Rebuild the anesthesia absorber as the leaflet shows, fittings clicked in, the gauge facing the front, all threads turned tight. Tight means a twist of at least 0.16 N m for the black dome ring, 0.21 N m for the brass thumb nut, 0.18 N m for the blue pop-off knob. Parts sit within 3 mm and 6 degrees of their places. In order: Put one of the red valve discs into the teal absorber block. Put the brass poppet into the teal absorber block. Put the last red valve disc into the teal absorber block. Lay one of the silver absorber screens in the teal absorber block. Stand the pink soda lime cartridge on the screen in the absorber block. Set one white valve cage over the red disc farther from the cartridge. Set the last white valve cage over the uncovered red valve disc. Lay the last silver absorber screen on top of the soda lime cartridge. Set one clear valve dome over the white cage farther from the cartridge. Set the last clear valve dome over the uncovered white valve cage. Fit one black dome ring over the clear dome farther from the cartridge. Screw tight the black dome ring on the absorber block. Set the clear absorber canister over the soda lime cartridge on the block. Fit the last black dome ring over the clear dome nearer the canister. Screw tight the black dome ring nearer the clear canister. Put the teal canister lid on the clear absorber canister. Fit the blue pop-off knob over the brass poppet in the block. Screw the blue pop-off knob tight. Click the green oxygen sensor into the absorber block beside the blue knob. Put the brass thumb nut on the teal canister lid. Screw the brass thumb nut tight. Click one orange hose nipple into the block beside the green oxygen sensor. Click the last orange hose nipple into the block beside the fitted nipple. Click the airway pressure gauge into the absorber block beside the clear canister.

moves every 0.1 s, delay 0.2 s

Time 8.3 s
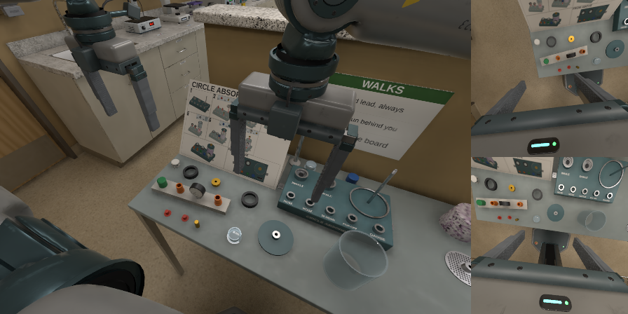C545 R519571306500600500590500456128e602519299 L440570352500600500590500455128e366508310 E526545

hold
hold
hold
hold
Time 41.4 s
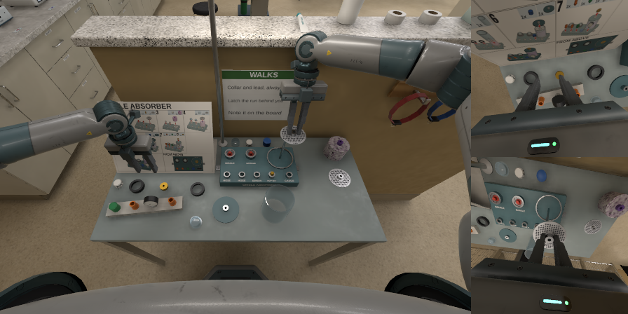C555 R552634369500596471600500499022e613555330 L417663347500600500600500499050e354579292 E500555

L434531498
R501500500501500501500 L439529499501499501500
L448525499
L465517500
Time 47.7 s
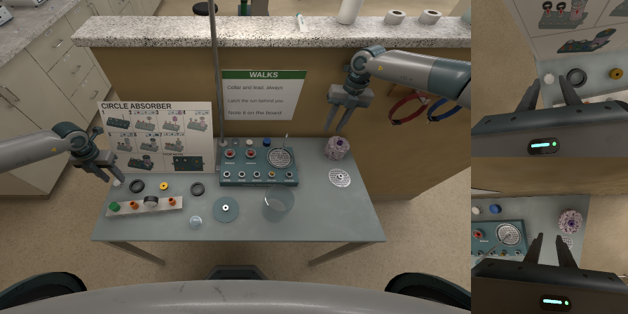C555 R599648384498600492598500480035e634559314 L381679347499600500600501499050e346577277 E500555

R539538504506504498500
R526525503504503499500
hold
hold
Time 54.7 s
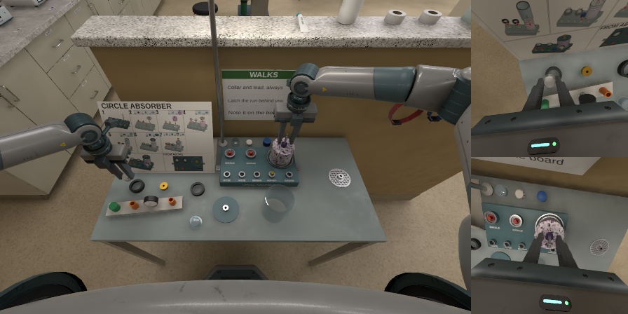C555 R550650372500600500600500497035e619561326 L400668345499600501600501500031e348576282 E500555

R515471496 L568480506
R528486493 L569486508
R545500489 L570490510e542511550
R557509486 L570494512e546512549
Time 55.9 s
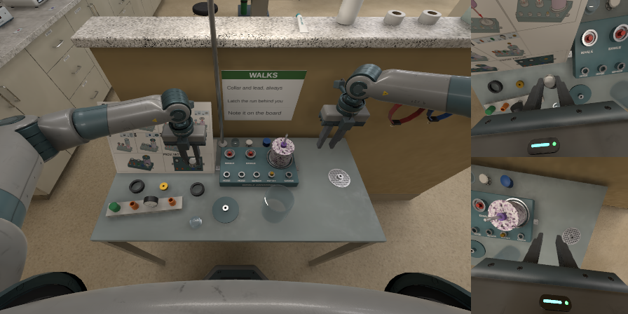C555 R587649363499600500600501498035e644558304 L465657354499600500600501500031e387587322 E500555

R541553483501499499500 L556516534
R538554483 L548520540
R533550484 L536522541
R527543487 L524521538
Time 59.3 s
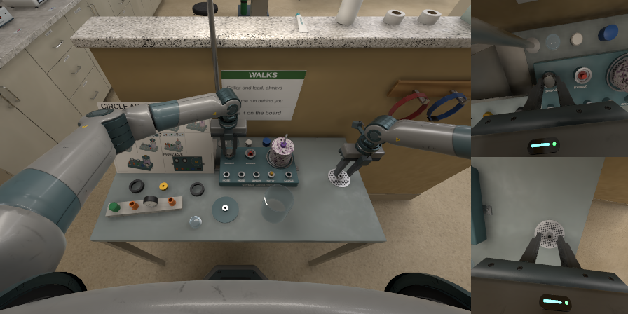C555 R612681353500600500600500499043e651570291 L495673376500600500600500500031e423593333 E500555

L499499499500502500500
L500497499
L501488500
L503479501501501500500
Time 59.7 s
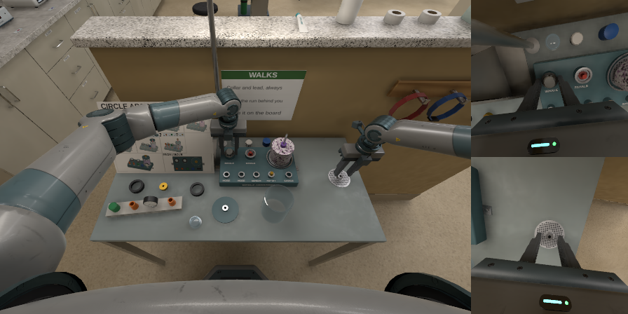C555 R612681353500600500600500499043e651570291 L495673376499600500600501498044e423593333 E500555

L512471506502500500500
L521469513503500500500
L532475524505499500500
L538484535507499500500
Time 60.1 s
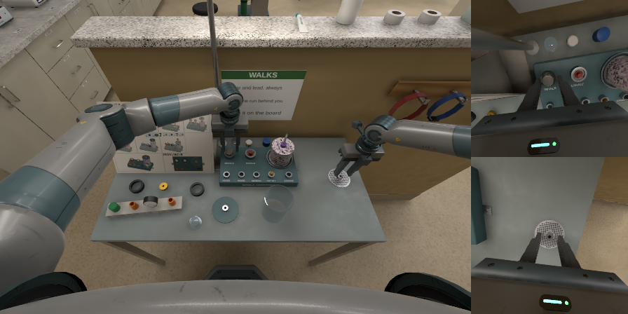C555 R612681353500600500600500499043e651570291 L498667377499600501600501498044e423591335 E500555

L540497541508499500500
L538509544508499500500
L531525539507499500500
L524538532506499499506
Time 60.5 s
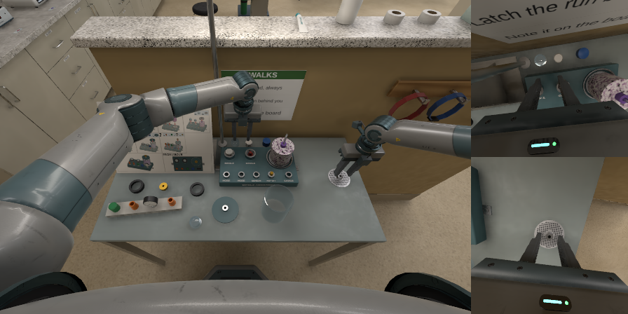C555 R612681353500600500600500499043e651570291 L510663388499600508600501499044e436586338 E500555

L514543521
L507540513
L501528506
L499515502502500500500
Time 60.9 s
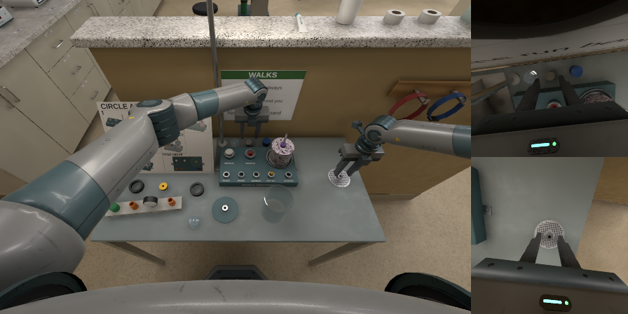C555 R612681353500600500600500499043e651570291 L517674398499599512600501500050e452589336 E500555

L499505500
hold
hold
hold
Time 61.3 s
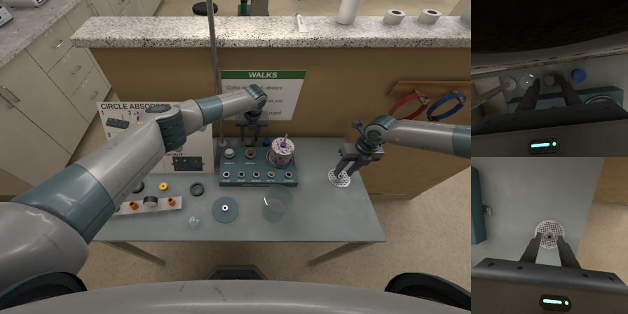C555 R612681353500600500600500499043e651570291 L518680400499599514600501500050e456592335 E500555

L499510498500500500491
L498519497
L498520497
L498513498
hold
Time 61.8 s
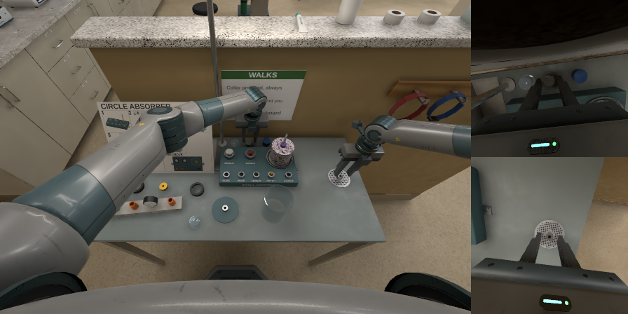C555 R612681353500600500600500499043e651570291 L518682400499599514600501500041e458593334 E500555

hold
hold
L499499498500500500489
hold
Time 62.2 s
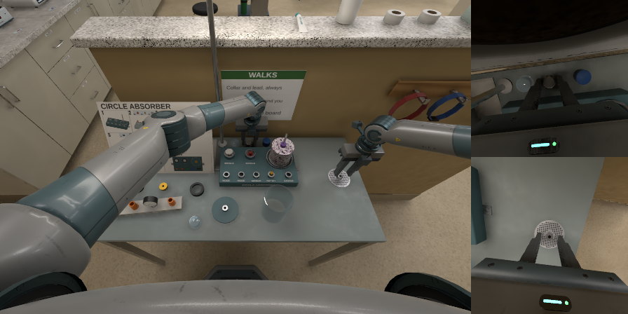C555 R612681353500600500600500499043e651570291 L518686399499599514600501500041e459595333 E500555

hold
hold
L499497498
L498487497
L496474495e486494505
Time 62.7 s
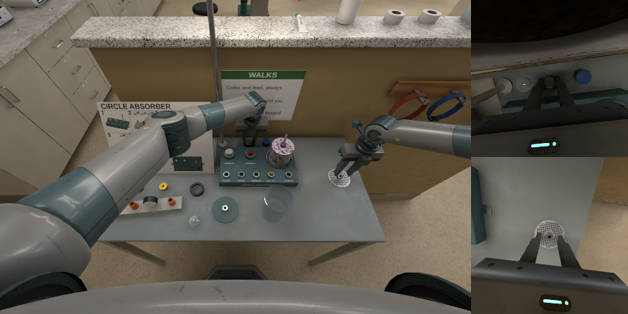C555 R612681353500600500600500499043e651570291 L518686399499599514600501500031e459595333 E500555

L494458491
L492448486
L494445477
L497451468
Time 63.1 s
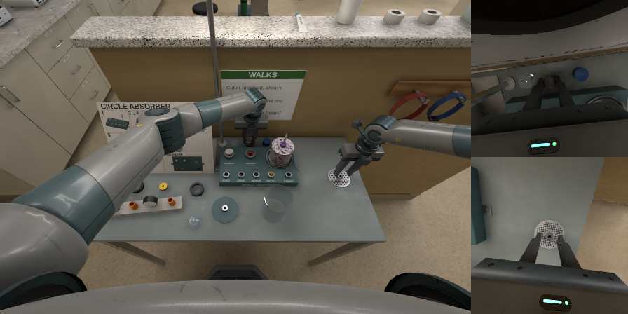C555 R612681353500600500600500499043e651570291 L517680398499599514600501500031e454593334 E500555

L501467458
L504486452
L504504454
L503515461
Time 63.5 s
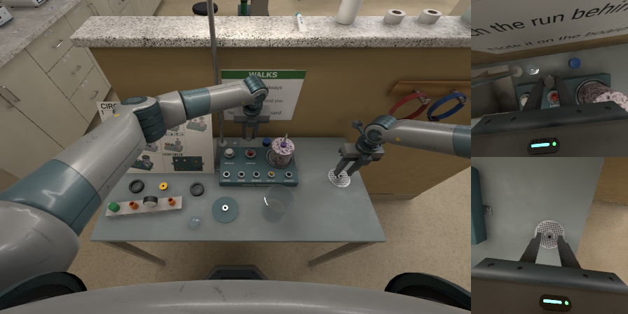C555 R612681353500600500600500499043e651570291 L516664390500599515600501500031e443587337 E500555

L502515474
hold
hold
hold
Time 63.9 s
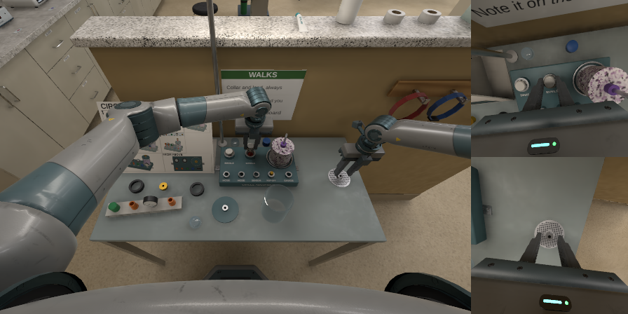C555 R612681353500600500600500499043e651570291 L518667377499599514600501500031e439590336 E500555

hold
hold
R499509498500500500489 L498503500507500500500e497508496
R499518498 L498506501514500500500
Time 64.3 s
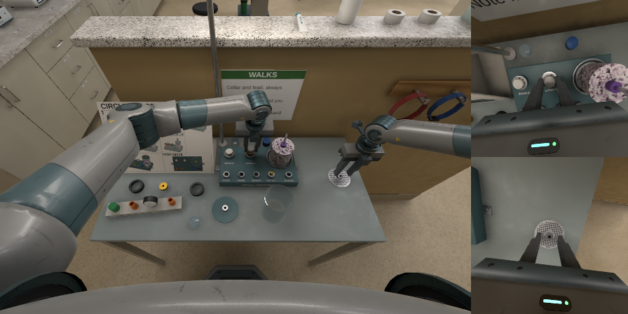C555 R612681353500600500600500499043e651570291 L518668376499599514600501500031e439591336 E500555

R499519497 L498509500516500500500
R499513498 L499508499513500500500
L499505497
R499501499500500500488 L499503495
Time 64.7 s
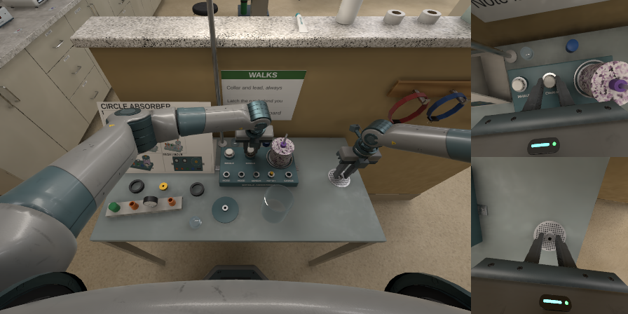C555 R612686353500600500600500499032e650572292 L518670376499596526600501500031e437594335 E500555

L499503496495500500500
R499499499 L499503498488500500500
L499504499485500500500
L499503500487500499500
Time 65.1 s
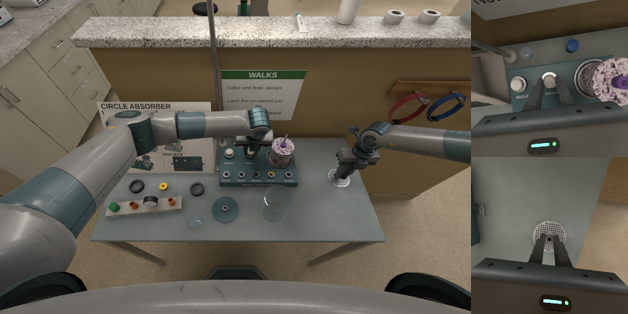C555 R612687353500600500600500499022e650573292 L518672376499596528600501500032e436595334 E500555

L499502500492500499500
hold
hold
hold
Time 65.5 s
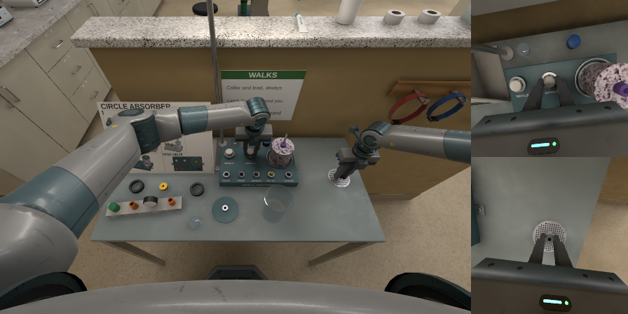C555 R612687353500600500600500499022e649573292 L518673376500599515600501500032e439594335 E500555

hold
R496491500 L499499499500501500513
R492481501e499491505
R482467504 L499499499500502500500
R472456506 L499497499
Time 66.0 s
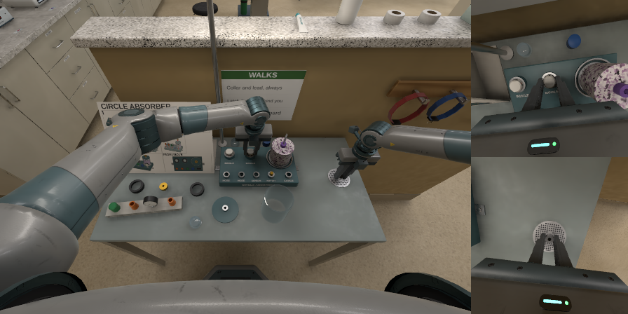C555 R612687353500600500600500499022e649573292 L518673376500599514600500499045e439594335 E500555

R463449508 L499488500
R459445509 L498478504500499500500
R457444509 L493470514500494500500
R456444510 L486470524500486500500
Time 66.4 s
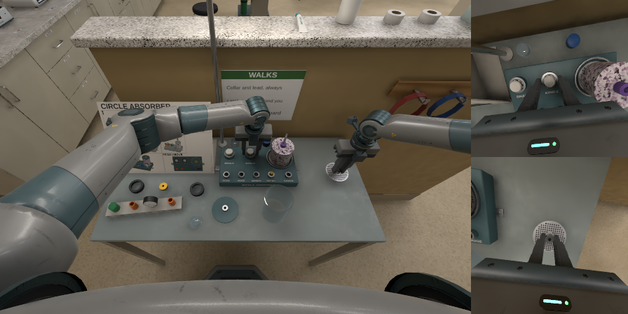C555 R604675355500600500600500499022e649567294 L518672376500599514600501498044e439594335 E500555

R456445511 L475479536500473500500
R454446511e481479527 L467492544500463500500
R453448513e477479530 L465513544500463500500
R451450514e474478532 L468529540501469500512
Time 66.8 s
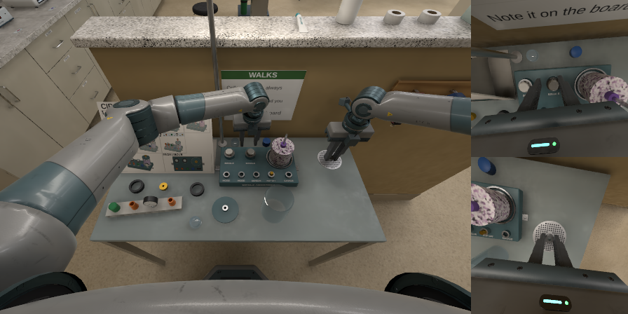C555 R591657359500600500600500499022e646562300 L514664383498599514599501511044e439589337 E500555

R448455517 L475539531501480500500
R445459518 L481539522501489500500
R441468520 L489527513501495500500
R439478520
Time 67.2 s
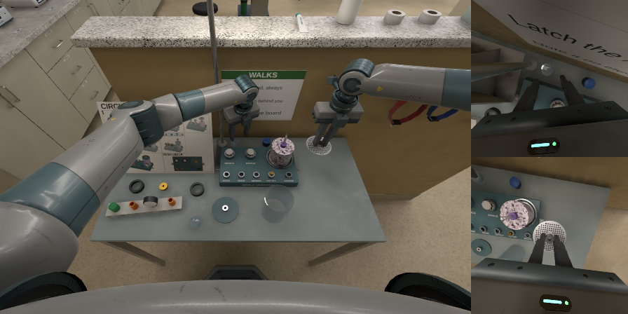C555 R576641364500600500600500499022e639554309 L504670396493599511589501546056e442590336 E500555

R443493516 L497505501
R452503511
R468507505
hold
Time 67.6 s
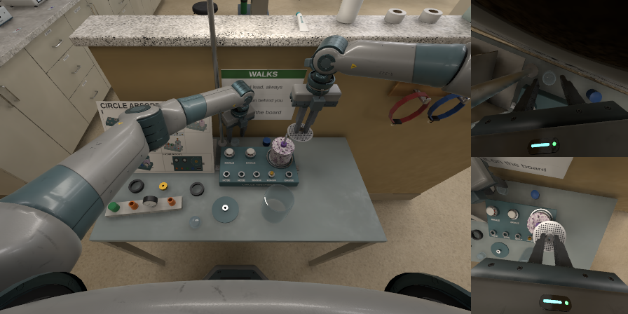C555 R557633370500600500600500499022e625551321 L502677400493599511587501550056e445592335 E500555

hold
hold
hold
hold
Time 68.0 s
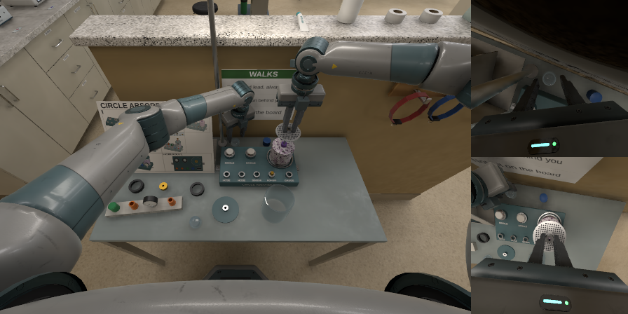C555 R550635372500600500600500499022e620552325 L502677400493599512587501549056e445593335 E500555

R499504499 L498507499
R499509499 L498515499500500500491
R499514499 L498521498
R499518499 L498521499
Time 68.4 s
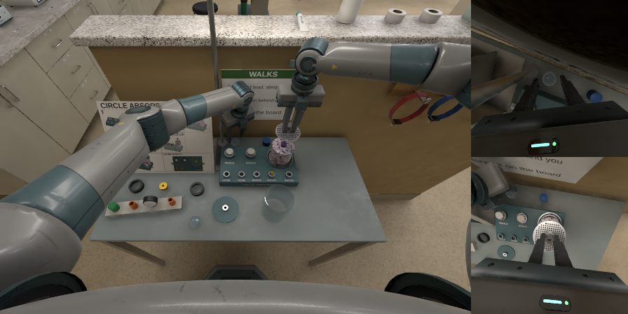C555 R550635372500600500600500499022e620553325 L502678400493599512587501550051e445593335 E500555

R499526499 L499516499
R499533498e493517503 L498510498
R499532498
R499525499
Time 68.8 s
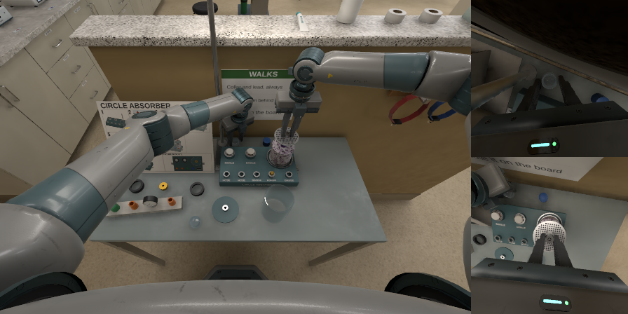C555 R550642372500600500600500499022e619556326 L502685400492599512587501549047e448596334 E500555

R499515499
R499507499 L499499499
hold
L499499499500500500489
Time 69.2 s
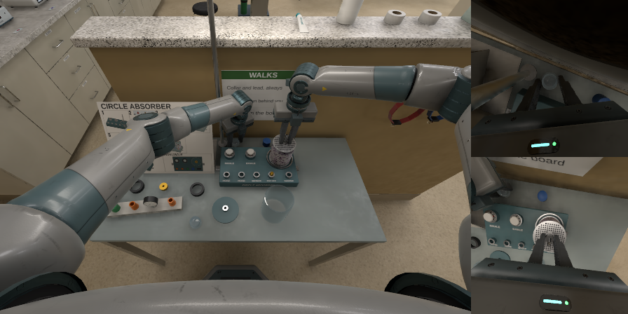C555 R550651372500600500600500499022e618561326 L502686400492599512587501549047e448597333 E500555

hold
hold
hold
hold
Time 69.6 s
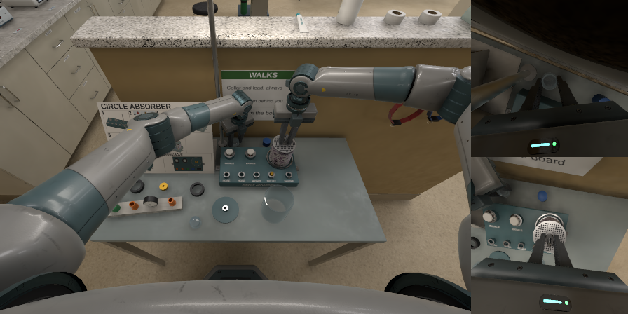C555 R550652372500600500600500499022e618561326 L502686400492599512587501549038e449597333 E500555

hold
R499499499500501500513
hold
R499499499500502500500
R499497499
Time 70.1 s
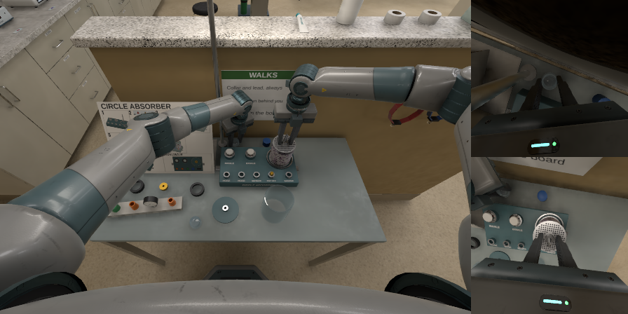C555 R550652372500600500600500499035e618561326 L502686400492599512587501549038e449597333 E500555

R499486499
R498474499
R497463499
R495458498
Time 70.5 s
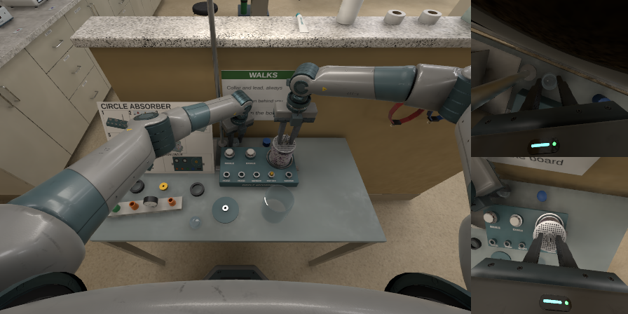C555 R550650372500600500600500497035e618561326 L502686400492599512587501549038e449596333 E500555

R488452498
R481451496
R475459488
R473475478
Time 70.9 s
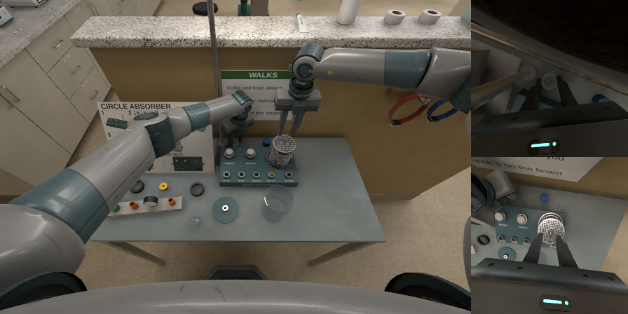C555 R547636372499600500600501497035e619555326 L501686400492599512587501549038e448597333 E500555

R471495464e490497506
R472513453e492504505 L499497498
R473526445 L499486496501501500500
R474534442500499500522 L498471492501503500500
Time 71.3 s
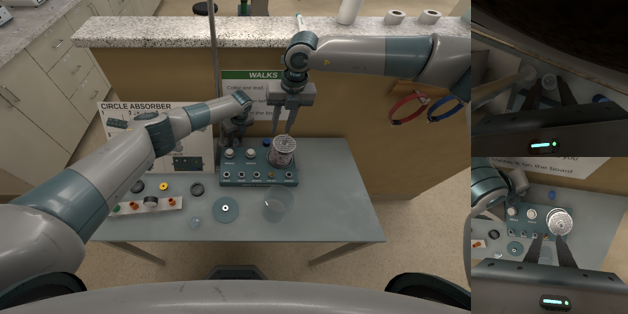C555 R539629365500600500600500497035e616550328 L502686400492599512587501549038e449597333 E500555

R473537442 L496455487500505500500e471485506
R471538444 L494445480500508499500e465483508
R466538447 L493443473499513499500e460482506
R462537450 L492448465499519500500
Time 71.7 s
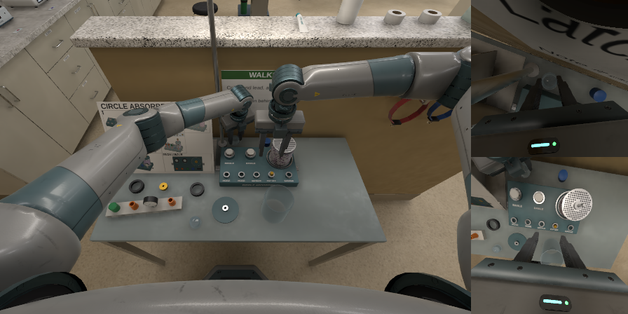C555 R531640347500600501600500498057e613555330 L501677397493599513589501546038e443594335 E500555

R456536453 L491465456499528500500
R452534457 L490483450500534500500
R447532461 L489502455499531500500
R443530465500499500500 L488514466499523500500
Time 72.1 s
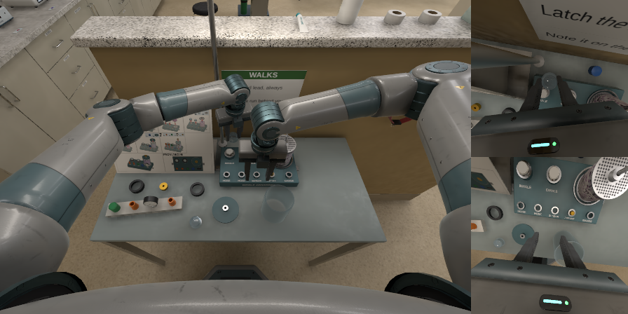C555 R519652331500600500600500498057e603565334 L499662387496599514597500525038e429589336 E500555

R440529469 L491514480499514500500
R438528472 L495509490
R438527473
R438526473500500501500
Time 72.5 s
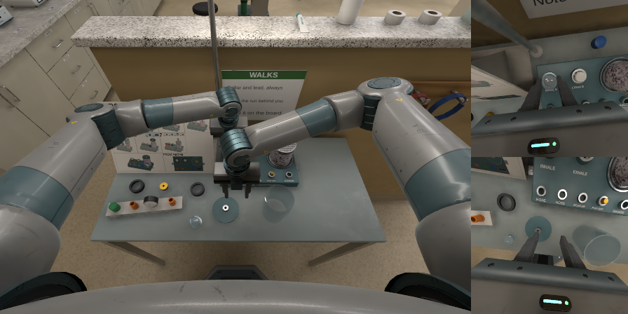C555 R501662321501600500600499499057e584576338 L496665377500599515600500500038e419590334 E500555

R437526473
R438525474
R443523476
R452519480
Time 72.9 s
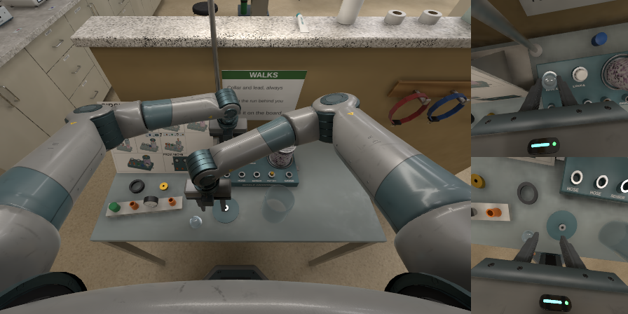C555 R480671313501600500600499499057e562586337 L496666376500599514600500499038e418590333 E500555

R468512486
R484506492
hold
hold
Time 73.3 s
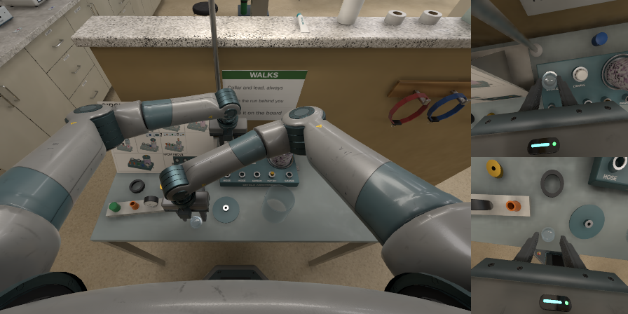C555 R466678307500600500600500499057e545592333 L496666376500599514600500499038e418590334 E500555

hold
hold
hold
hold
R502499499 L502499499
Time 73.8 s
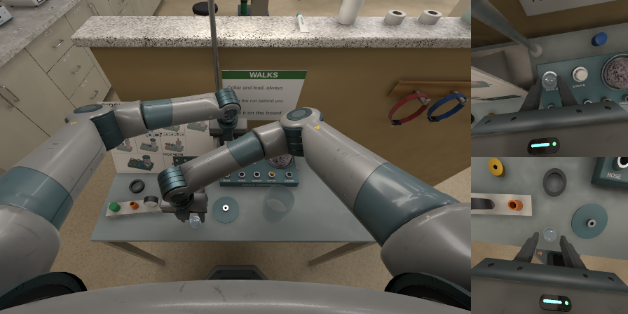C555 R465678307500600500600500499057e543593333 L496666376500599514600500499038e418590333 E500555

hold
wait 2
R501500499
hold
hold
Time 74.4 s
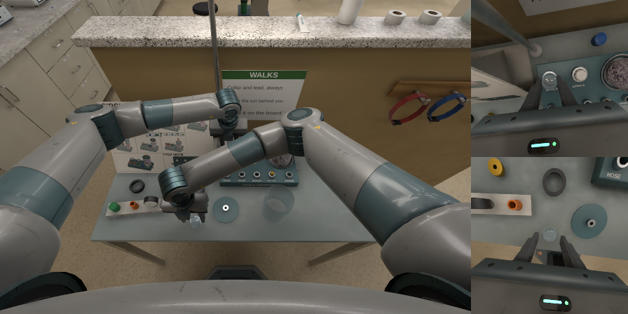C555 R465678306500600500600500499057e544593333 L496666376500599514600500499038e419590334 E500555

R501507499 L501504499
R501515499500500500491 L501510499
R501521499 L501515499
R501521499 L501516499
R501516499 L501511499
